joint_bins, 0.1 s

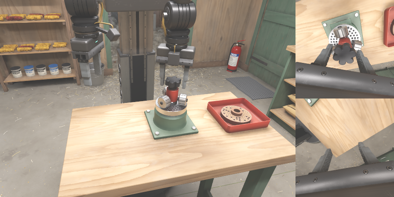R joints 104 37 -120 120 -66 0 105, 451 -260 202, 0 0 -100, 90 -43 0, 68. L joints 93 -3 -110 87 -70 4 -31, 485 -9 165, 0 0 -100, 53 85 0, 61. Torso joints 853. Base. Camera 1030 -253 462, -82 24 -52, 27 96 1

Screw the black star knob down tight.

125 127 127 126 130 125 127 157 126 127 125 127 131 126 168 142 134 128 128 128
